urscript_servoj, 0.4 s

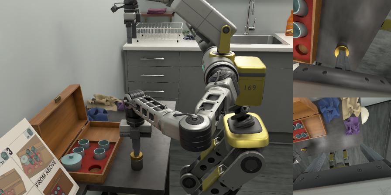R joints 148 22 -127 73 -38 100 -142, 437 -158 1181, 0 0 -100, 0 -100 0, 110. L joints 68 73 -72 123 83 -91 -37, 353 293 852, 1 0 -100, -100 -6 -1, 0. Torso joints 336. Base. Camera 178 1212 1452, 13 -91 -38, -99 -13 -3
servoj([2.5896, 0.3811, -2.2154, 1.2727, -0.6670, 1.7443, -2.4859]) # right
rq_move(0) # right
servoj([1.1901, 1.2654, -1.2530, 2.1529, 1.4471, -1.5922, -0.6463]) # left
rq_move(255) # left
set_torso([0.336])
set_base([0.000, 0.000, 0.0000])

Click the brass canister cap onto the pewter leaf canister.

servoj([2.5818, 0.3703, -2.2148, 1.2536, -0.6661, 1.7510, -2.4912]) # right
servoj([1.1589, 1.2579, -1.2746, 2.1360, 1.4174, -1.5579, -0.6545]) # left
set_torso([0.335])
set_base([0.000, 0.000, -0.0001])
